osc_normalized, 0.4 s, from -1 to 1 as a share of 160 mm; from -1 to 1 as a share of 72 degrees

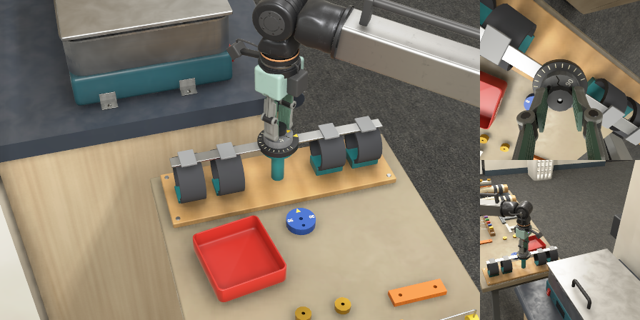R 740 -548 136, 0 0 -100, -79 -61 0, 29. Camera 1038 400 975, -17 -71 -68, -97 25 -2

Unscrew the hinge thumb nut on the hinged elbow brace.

[0.000, 0.000, 0.000, 0.000, 0.000, -0.577, 0.19]
